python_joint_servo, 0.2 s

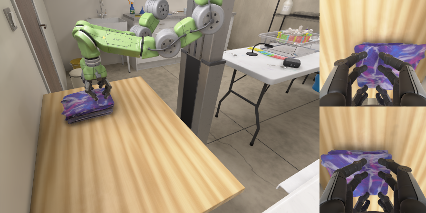R joints -17 -3 36 74 129 136 -35, 479 -75 101, 0 0 -100, -100 -2 0, 25, tips 19 -21 147, 18 20 147, -18 20 147, -18 -20 147. L joints -22 -10 57 54 44 -125 -113, 476 40 101, 0 0 -100, 100 3 0, 25, tips 18 21 147, 18 -20 147, -18 -20 146, -18 21 147. Torso joints 802. Base. Camera 531 786 518, -36 -74 -57, -90 43 1
right.servo_j([-0.300, -0.057, 0.628, 1.297, 2.253, 2.369, -0.607])
right.gripper.move(0.025)
right.move_thumb(0.019, -0.021, 0.147)
right.move_index(0.018, 0.020, 0.147)
right.move_middle(-0.018, 0.020, 0.147)
right.move_ring(-0.018, -0.020, 0.147)
left.servo_j([-0.379, -0.182, 0.995, 0.941, 0.765, -2.178, -1.974])
left.gripper.move(0.025)
left.move_thumb(0.018, 0.021, 0.147)
left.move_index(0.018, -0.020, 0.147)
left.move_middle(-0.018, -0.020, 0.146)
left.move_ring(-0.018, 0.021, 0.147)
torso.move(0.802)
base.move(0.000, 0.000, 0.000)

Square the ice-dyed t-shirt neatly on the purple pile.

right.servo_j([-0.297, -0.087, 0.699, 1.300, 2.189, 2.458, -0.674])
right.gripper.move(0.036)
right.move_thumb(0.019, -0.026, 0.147)
right.move_index(0.018, 0.024, 0.147)
right.move_middle(-0.018, 0.025, 0.147)
right.move_ring(-0.018, -0.025, 0.147)
left.servo_j([-0.376, -0.214, 1.062, 0.946, 0.810, -2.249, -1.933])
left.gripper.move(0.036)
left.move_thumb(0.018, 0.024, 0.147)
left.move_index(0.018, -0.026, 0.147)
left.move_middle(-0.018, -0.026, 0.146)
left.move_ring(-0.018, 0.026, 0.147)
